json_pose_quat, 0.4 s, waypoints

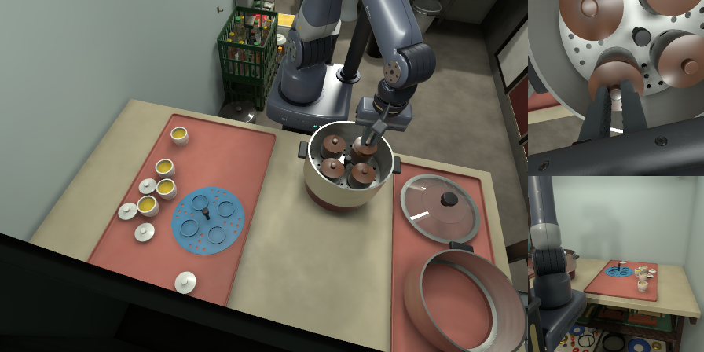R 334 214 179, -1 0 -100, 6 -100 0, 14. Base. Camera 835 60 738, -50 -12 -86, -25 97 1
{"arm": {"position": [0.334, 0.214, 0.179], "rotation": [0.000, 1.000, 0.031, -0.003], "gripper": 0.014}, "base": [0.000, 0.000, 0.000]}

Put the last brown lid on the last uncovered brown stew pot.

{"arm": {"position": [0.334, 0.212, 0.179], "gripper": 0.000}}
